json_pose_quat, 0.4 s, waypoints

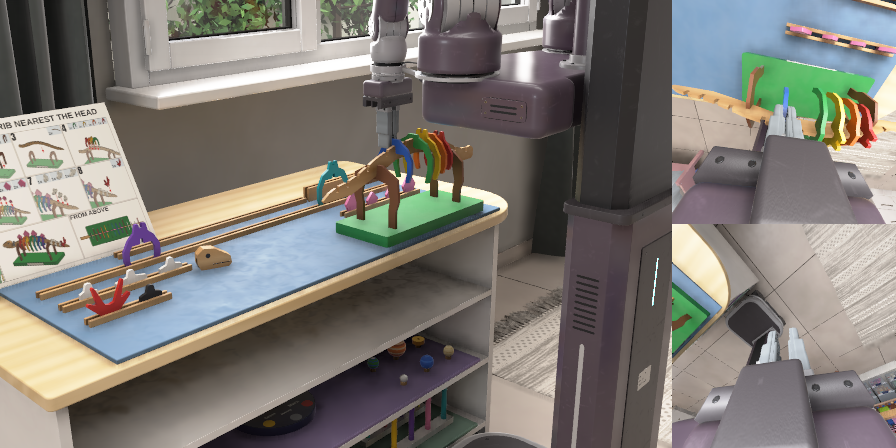R 145 -441 1008, 0 0 -100, -47 -88 0, 16. L 349 15 921, 0 1 -100, -1 -100 -1, 5. Base. Camera -695 1237 1280, 66 -68 -31, -72 -69 -2
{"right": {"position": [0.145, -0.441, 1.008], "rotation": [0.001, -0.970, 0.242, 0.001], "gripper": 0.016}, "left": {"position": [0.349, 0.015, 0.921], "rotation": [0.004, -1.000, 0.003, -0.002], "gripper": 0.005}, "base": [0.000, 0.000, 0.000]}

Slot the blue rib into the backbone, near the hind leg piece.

{"left": {"position": [0.348, 0.015, 0.917], "rotation": [0.003, -1.000, 0.003, -0.002], "gripper": 0.000}}
